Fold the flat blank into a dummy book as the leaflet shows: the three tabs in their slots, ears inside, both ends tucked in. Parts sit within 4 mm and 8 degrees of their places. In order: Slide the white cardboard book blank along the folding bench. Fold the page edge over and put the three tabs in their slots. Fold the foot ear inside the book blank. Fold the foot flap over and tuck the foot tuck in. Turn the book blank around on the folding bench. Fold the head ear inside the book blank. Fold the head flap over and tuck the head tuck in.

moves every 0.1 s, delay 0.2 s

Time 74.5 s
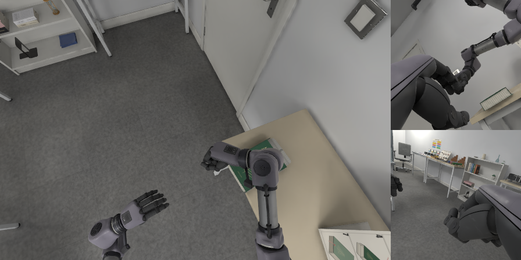C570 R506675283451585481424469558000t534564602i522542563m505540564r489538558l473537554e551653201 L467684249580540544464591481039t515480624i523426626m505426625r487425622l466425610e437647163 E492569

B498523519
B499509507
hold
hold
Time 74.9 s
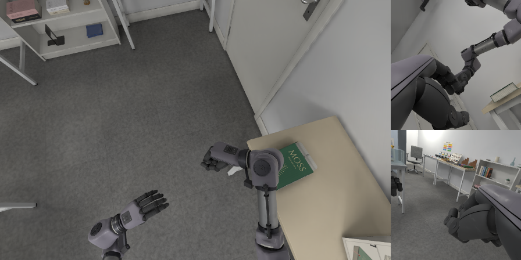C570 R506675283451585481425469558000t534564602i522542563m505540564r489538558l473537554e551653201 L467684249580540544464591481039t515480624i523426626m505426625r487425622l466425610e437647163 E492569

hold
hold
hold
hold
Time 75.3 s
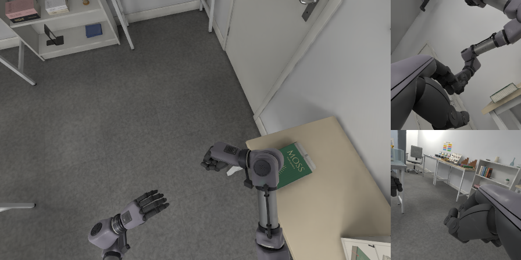C570 R506675283451585481425469558000t534564602i522542563m505540564r489538558l473537554e551653201 L468684249580540544465592481039t515480624i523426626m505426625r487425622l466425610e437647163 E492569

Ri500500501
Rt500492509i499498512m500500506r500500502
Rt498460523i501520543m500511530r500499516l501497508
Rt488424519i505568549m500543549r499520546l499506534
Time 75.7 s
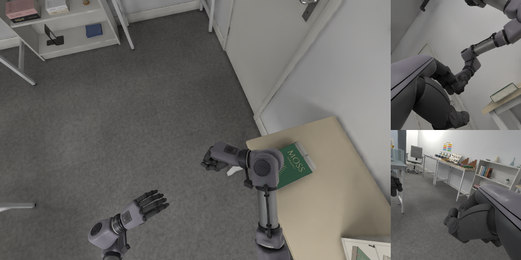C570 R506675283451585481425469558000t534563604i522541566m505540565r489538559l473537554e551653201 L468684249580540544465592481039t515480624i523426626m505426625r487425622l466425610e436647163 E492569

Rt485416500i508588526m500586535r495565552l492544550
Rt484435483i506565501m500578512r492593526l482588521
Rt490466481i503527490m500551492r494571502
Ri501511494m500519492r497533490l491543480
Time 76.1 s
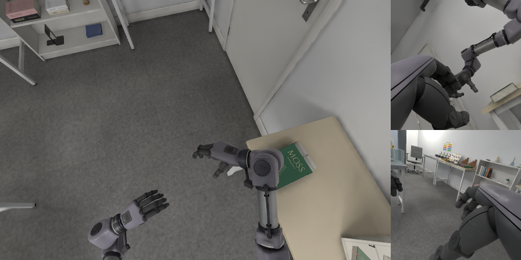C570 R506675283451585481424469558096t520476617i528621611m505614614r485594616l465578607e551653201 L468684249580540544465592481039t515480624i523426626m505426625r487425622l466425610e436647163 E492569

Rr499513492l498511489
R505501500501498499500t499502501i500503499m500500501r500501501l501496504
R522505498506490493500t499507505i500496504m500494506r501495505l501497503
R540510496511482488500t500509508i499492507m500491508r501489509l501496504
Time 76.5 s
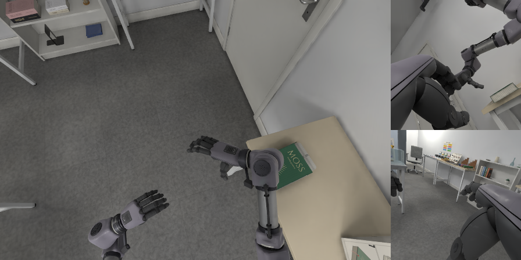C570 R507675283451585481424469557096t515463607i529631605m505632606r481630604l456621587e552654201 L468684249580540544465591481039t515480624i523426626m505426625r487425622l466425610e437647163 E492569

R549511496513478487500t500506507i499490509m500489509r501495504l501497503
R551510496512478487500t500503504i499496504m500495504r500496504
R549508497510478488500t500503502i499496504m500496503r500498502l501497503
R550507498509478489500t500501500i500498500m500499500
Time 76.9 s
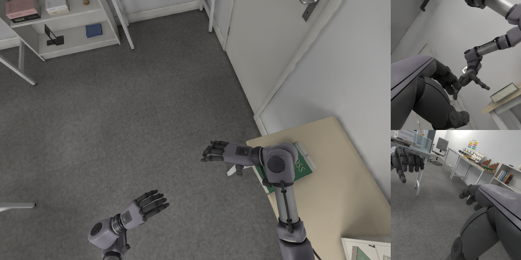C570 R526680282472595486407477528096t515472616i528622614m505621616r482621612l457615593e574653206 L468684249580540544465592481039t515480624i523426626m505426625r487425622l466425610e436647163 E492569

R552505499508478490500t500508504i500495502m500498501
R551504500506479491500t500501500i500498501m500499501
R551502501505479492500t499502501i500497502
R551501502505480494500t499508503i500494503m500497501
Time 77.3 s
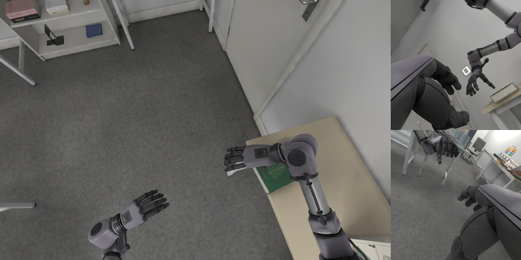C570 R549682282490599492401490494096t515477618i527618615m505619617r483620614l458614594e596645213 L468684249580540544465592481039t515480624i523426626m505426625r487425622l466425610e436647163 E492569

R552499503504481495500t500498499i500501500m500500501
R552498503503482496500i500502499m500501500
R551497504503483498500
R547496505503486499500i500501500
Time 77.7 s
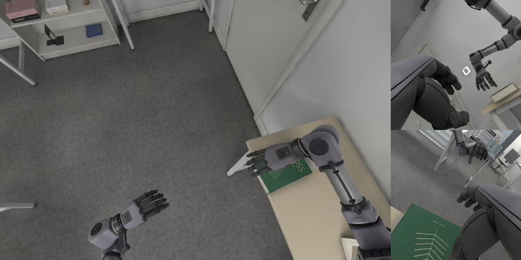C570 R571682283499600497406498466096t515477618i527617617m505619618r483619614l458614594e614633219 L468684249580540544465592481039t515480624i523426626m505426625r487425622l466425610e436647163 E492569

R529497503501492500500
R509499501500497500500
hold
hold
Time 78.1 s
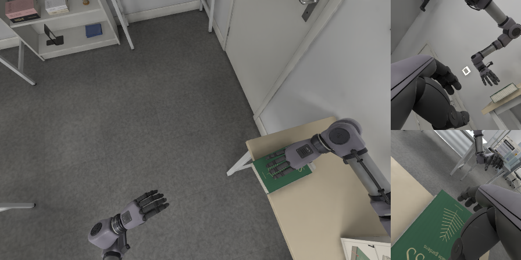C570 R584681285500600500412499453096t515474617i527619616m505620617r483619614l458614594e622624222 L468684249580540544465592481039t515480624i523426626m505426625r487425622l466425610e436647163 E492569

R500513500
R500525500
R498522499
R499513500
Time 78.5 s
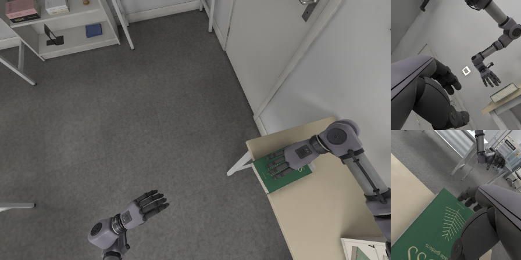C570 R584686285500600500412499453096t515474617i527618617m505620617r483619614l458614594e618629221 L468684249580540544465592481039t515480624i523426626m505426625r487425622l466425610e436647163 E492569

R501508501
R501507500500502499500
R501505499500508499500
R501505499500515499500m500498501
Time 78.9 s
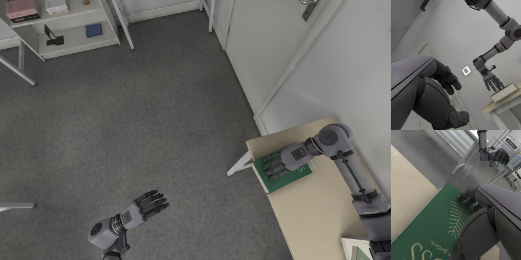C570 R583690285500600500411500454096t515474617i527618617m505621616r483619614l458614594e615631221 L468684249580540544465592481039t515480624i523426626m505426625r487425622l466425610e436647163 E492569

R503504498500520499500
R503504498500521500500m500495503
R503504498500521500500t503501500m500494503
R502504498500521500500m500493504
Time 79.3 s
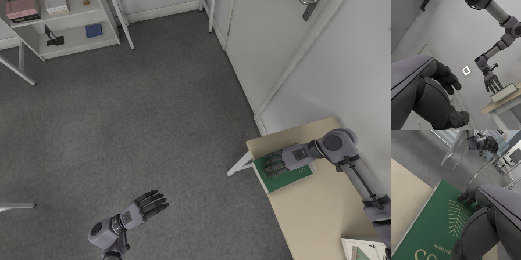C570 R584690285500600500403500476096t513473616i527619616m505623615r483619614l458614594e622625217 L468684249580540544465592481039t515480624i523426626m505426625r487425622l466425610e436647163 E492569

R502504498500521500500t504501501m500492504
R502504497500520500500t504499500m500491504
R501504497500521500500t505499500m500490504
R502505497500521499500
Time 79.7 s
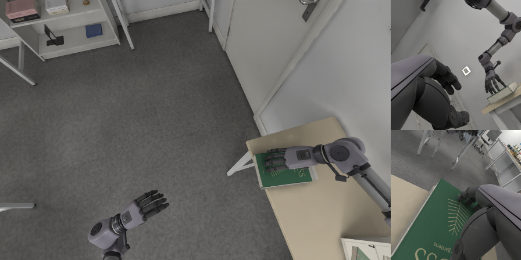C569 R585690285499600500400499503096t514474616i527619616m505622616r483619614l458614594e629615213 L468684249580540544465592481039t515480624i523426626m505426625r487425622l466425610e436647163 E492569

R502505497499521499500m500490503
R502505497499521499500
R502505497499521499500
R502504497499521499500m500490504
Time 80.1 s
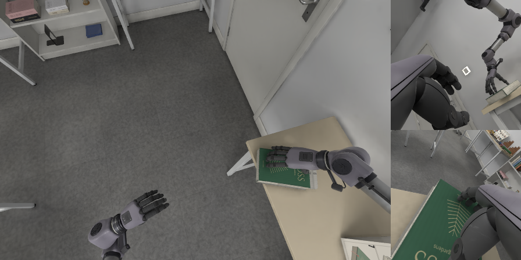C569 R585690284499600500405499531096t515474616i527619616m505621616r483619614l458614594e634606211 L468684249580540544465592481039t515480624i523426626m505426625r487425622l466425610e436647163 E492569

R502505497499522499500m500490504
R502505497499521499500m500490504
R502505496499521499500t502501500
R502505496499521499500
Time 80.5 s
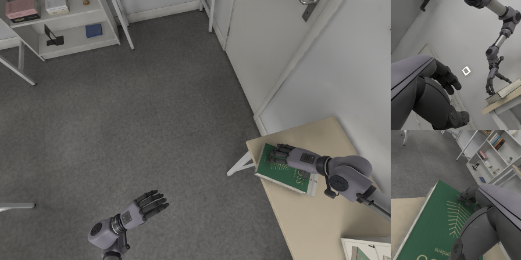C569 R586690284499600501418499557096t516474616i527619616m505620617r483619614l458614594e635602207 L468684249580540544465592481039t515480624i523426626m505426625r487425622l466425610e436647163 E492569

R502505496499521499500
R502505496499521499500t502500500m500491504
R501505496499522500500t502499500
R501505496499522500500
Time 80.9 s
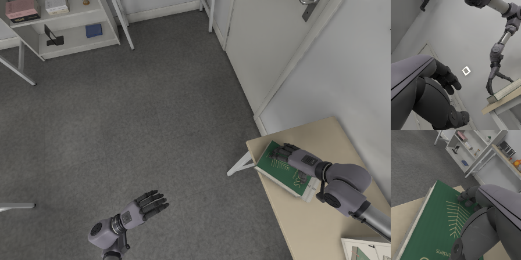C569 R586690284500600501436499577096t516476617i527619616m505619617r483619614l458614594e632606199 L468684249580540544465592481039t515480624i523426626m505426625r487425622l466425610e436647163 E492569

R501506496498521499500t502499500
R501506496498521499500
R502506496498521499500m500494503
R502506496498521500500
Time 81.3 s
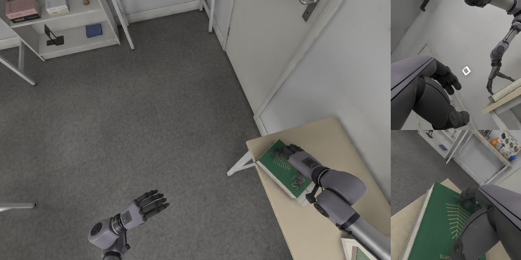C569 R586690283499600502461498592096t515474616i527619616m505617618r483619614l458614594e625615189 L468684249580540544465592481039t515480624i523426626m505426625r487425622l466425610e436647163 E492569

R501506496498522500500m500495503
R501506496497522500500
R500506496497521500500t502501501m500495502
R501506496498521499500m500495502
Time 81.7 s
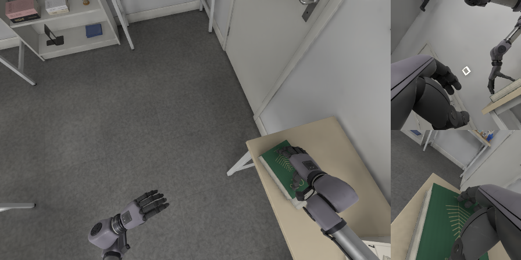C570 R586690283499600502488498599096t515473616i527619616m505618618r483619614l458614594e614624182 L468684249580540544465592481039t515480624i523426626m505426625r487425622l466425610e436647163 E492569

R501506496498521500500t501502501
R499506496497521500500
R499506497497521500500m500496502
R498506497498521501500m500496501
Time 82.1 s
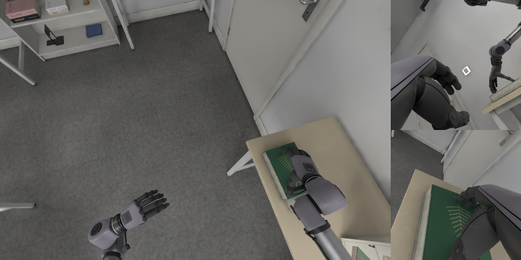C570 R586690282500600502516498599096t515473616i527619616m505618618r483619614l458614594e600633178 L468684249580540544465592481039t515480624i523426626m505426625r487425622l466425610e436647163 E492569

R498506497498521501500
R498506497498521501500
R498505498498521500500
R498505498498521500500m500496502
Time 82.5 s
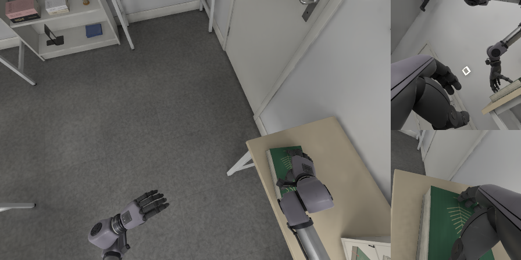C570 R585690282500600502543498590096t515474616i527619616m505619617r483619614l458614594e585641178 L468684249580540544465592481039t515480624i523426626m505426625r487425622l466425610e436647163 E492569

R497505498498521501500
R497505498499521501500t502502501m500497502
R497505498499521501500
R497505498499521501500
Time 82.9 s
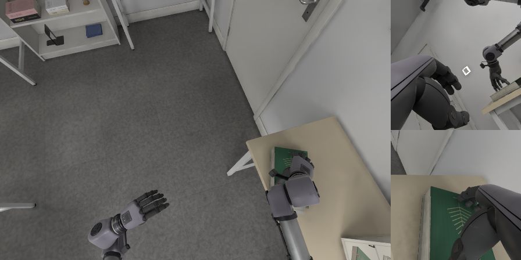C569 R584690282501600501567499574096t515474617i527619616m505619617r483619614l458614594e571647181 L468684249580540544465592481039t515480624i523426626m505426625r487425622l466425610e436647163 E492569

R497505498499520501500
R497505497498520501500t500501500
R497505497498521502500t499499499
R497504498499521502500m500494502
